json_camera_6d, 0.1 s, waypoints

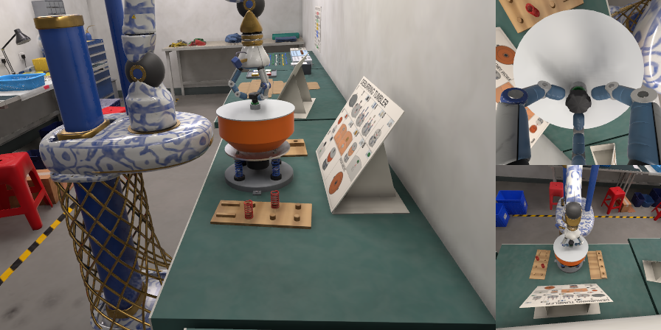R 21 -193 1068, 5 92 40, -50 -32 80, 43, tips 0 -30 132, 25 15 132, -25 15 132. Base. Camera 506, -6 -91 -40
{"arm": {"position": [0.021, -0.193, 1.068], "rotation": [-0.862, 0.244, -0.445, -0.505, -0.320, 0.802], "gripper": 0.043, "thumb": [0.000, -0.030, 0.132], "index": [0.025, 0.015, 0.132], "middle": [-0.025, 0.015, 0.132]}, "base": [0.000, 0.000, 0.000]}

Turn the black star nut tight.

{"arm": {"position": [0.021, -0.193, 1.069], "rotation": [-0.444, 0.381, -0.811, -0.894, -0.132, 0.428], "gripper": 0.043, "thumb": [0.000, -0.029, 0.132], "index": [0.025, 0.014, 0.131], "middle": [-0.025, 0.015, 0.132]}, "base": [0.000, 0.000, 0.000]}
